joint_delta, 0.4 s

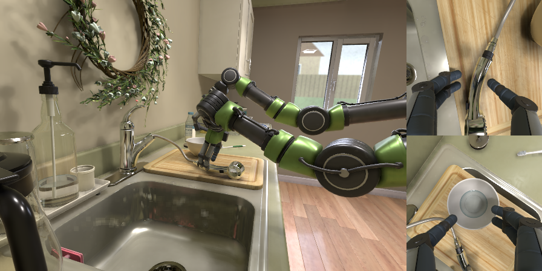R joints 2 69 51 17 -80 129, 867 -250 333, 24 -24 -94, -70 -71 0, 61, tips 0 -40 145, 12 38 146, -12 39 146. L joints -16 60 53 46 -88 101, 778 -73 240, 24 -20 -95, -15 -98 16, 46, tips 0 32 146, 12 -31 147, -12 -31 147. Torso joints 496. Camera 538 607 468, 36 -91 -18, -93 -37 4

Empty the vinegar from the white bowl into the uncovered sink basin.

R500500499500500500501t500500500i500500500m500500500 L563464653513426537499t500501500i500500500m500501499
